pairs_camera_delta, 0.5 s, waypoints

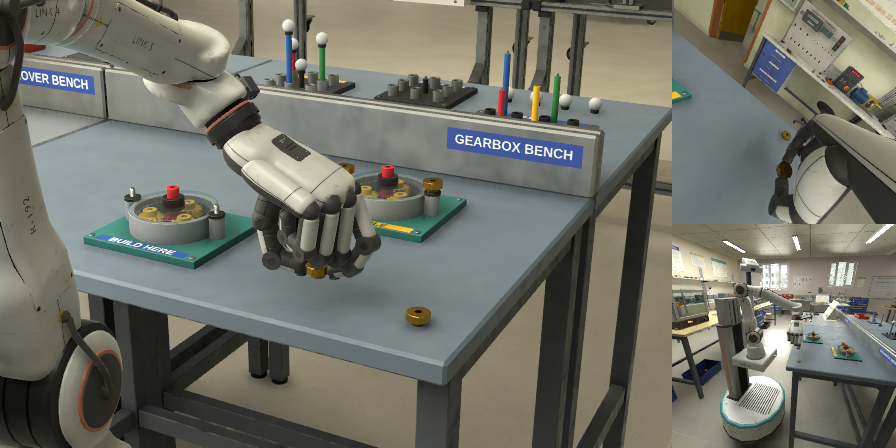R -21 65 1202, 5 94 35, 93 8 -37, 11, tips 24 43 154, 25 87 156, 9 64 89, -15 60 80, -31 60 72. Base. Camera 536, 0 -93 -36

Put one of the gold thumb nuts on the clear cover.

position x=-62 y=-69 z=+39 rotation rx=-0.2 ry=-19.6 rz=-7.5 grip=-11 thumb thumb_x=+1 thumb_y=+11 thumb_z=-4 index index_x=+2 index_y=-11 index_z=-5 middle middle_x=+0 middle_y=+0 middle_z=+0 ring ring_x=+0 ring_y=+0 ring_z=+0 little little_x=+1 little_y=+0 little_z=+0 | base forward=+0 left=+0 turn_left=+0.0
